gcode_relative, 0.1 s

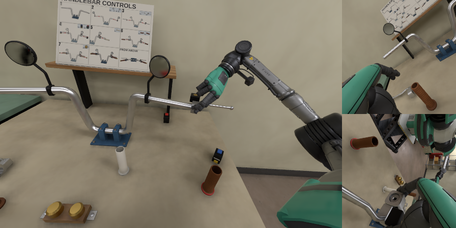R 490 -353 272, 52 40 -76, -74 66 -15, 73, tips 16 6 125, 24 96 127, 6 91 126, -10 43 56, -22 42 51. L 422 350 220, 44 -16 -88, -83 30 -47, 96, tips 15 10 124, 24 -103 125, 7 -103 125, -10 -40 66, -22 -39 60. Base. Head -29 23. Camera 167 -45 478, 72 -44 -53, -47 -88 9

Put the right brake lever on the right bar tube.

T1 G91 G1 X6.2 Y7.3 Z-0.4 A2.1 B-1.6 C0.3 S58.0
T1 M100 (thumb) -0.8 -3.4 1.0
T1 M100 (index) -0.1 1.5 -0.5
T1 M100 (middle) 0.0 1.6 0.5
